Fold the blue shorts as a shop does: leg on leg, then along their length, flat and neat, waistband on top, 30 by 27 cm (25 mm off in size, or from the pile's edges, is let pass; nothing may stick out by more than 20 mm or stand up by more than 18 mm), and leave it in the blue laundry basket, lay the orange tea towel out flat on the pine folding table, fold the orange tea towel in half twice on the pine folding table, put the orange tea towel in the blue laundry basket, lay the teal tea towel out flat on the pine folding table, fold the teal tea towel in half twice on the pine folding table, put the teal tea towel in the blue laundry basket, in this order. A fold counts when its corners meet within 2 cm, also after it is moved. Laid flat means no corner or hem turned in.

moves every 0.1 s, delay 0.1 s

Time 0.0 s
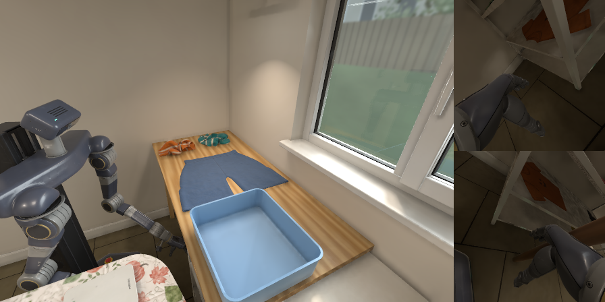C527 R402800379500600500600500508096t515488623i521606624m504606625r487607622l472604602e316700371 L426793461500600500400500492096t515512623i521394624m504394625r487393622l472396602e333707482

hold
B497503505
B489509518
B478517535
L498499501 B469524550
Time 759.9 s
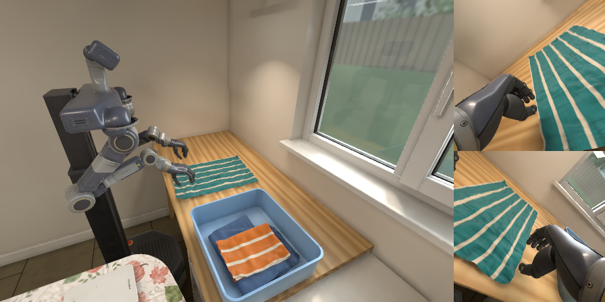C527 R444660469516598507589483541047t515516625i521577625m504577625r488578622l472579609e353637410 L434660536517598510414520453009t515465625i521441626m504441626r488441622l472439609e337655537

R499500500500500500500 L544502513501496498500t500494498i500505499m500503499
L546503514501495498500t500498500i500501500m501500500
L548503515502494497500
L549503514501494497500
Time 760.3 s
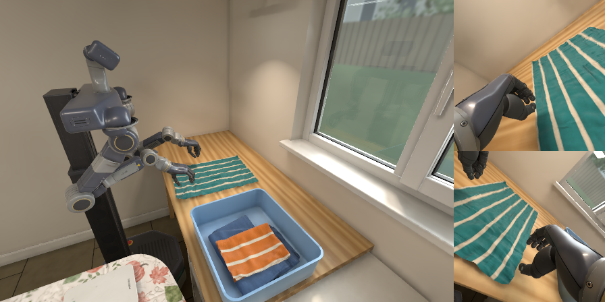C527 R444660469516598507590483541047t515516625i521577625m504577625r488578622l472579609e353637410 L455662542519597512418522447005t515463624i521444625m504443625r488442621l472440609e356657525

L550504513501493499500t500501500i500499500e547494475
L550506513500492500500m499500500
L551507511500491500500
L550508512500490500500
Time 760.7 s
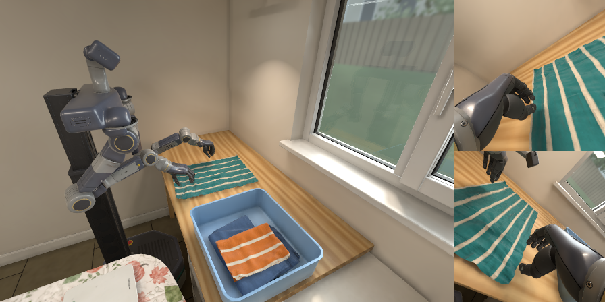C527 R444660469516598507590483541047t515516625i521577625m504577625r488578622l472579609e353637410 L478664548516598514425522437006t515464624i521443625m504443625r488442621l472440609e378652515

L548510511500491500500
L544511511500492499500
L539511512500492499500
L533513514500492500500
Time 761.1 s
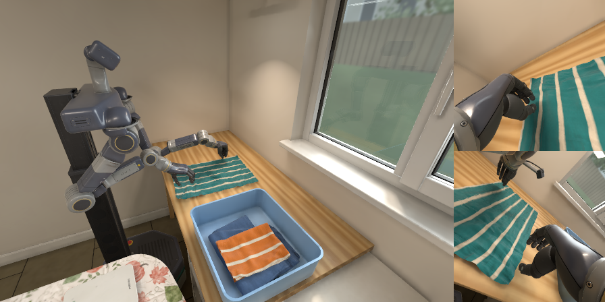C527 R444660469516598507590483541047t515516625i521577625m504577625r488578622l472579609e353637410 L498669552514598515434520428006t515464624i521443625m504443625r488442621l472440609e397643513

L528515515500494499500
L523517516500495499500
L518517516501495499500
L511512512501497499500
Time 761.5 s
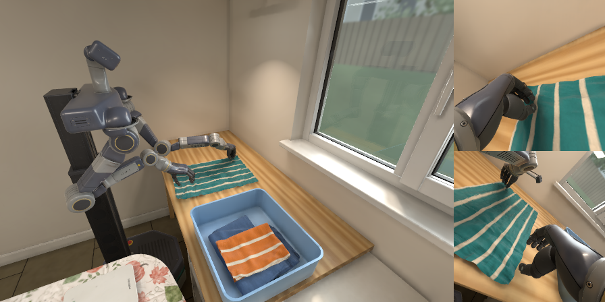C527 R444660469516598507590483541047t515516625i521577625m504577625r488578622l472579609e353637410 L509676559512598516440520422006t515464624i521443625m504443625r488442621l472440609e409634518

hold
L499500500
hold
hold
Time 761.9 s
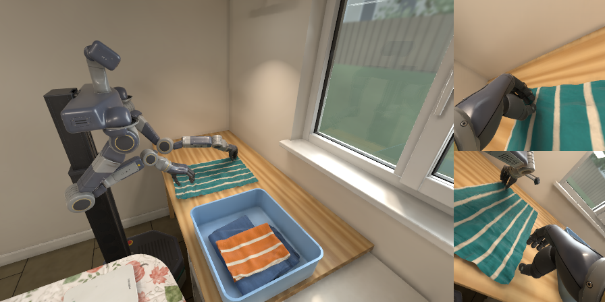C527 R444660469516598507590483541047t515516625i521577625m504577625r488578622l472579609e353637409 L510678560513598517441521422006t515464624i521443625m504443625r488442621l472440609e410633519

hold
hold
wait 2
L501502505
L504505510
